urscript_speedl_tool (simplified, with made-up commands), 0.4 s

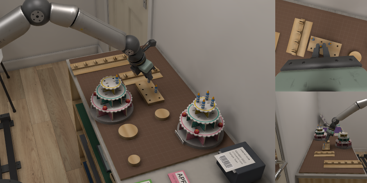R 56 906 1261, 36 88 31, 66 0 -75, 11. Base. Camera 1004, 1 62 79, 100 -1 0

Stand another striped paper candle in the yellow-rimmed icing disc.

speedl(in_tool([-0.070, -0.019, -0.221, 0.00, 0.00, 0.00]), a=5)
rq_move(236)
set_base([0.000, 0.000, 0.000])
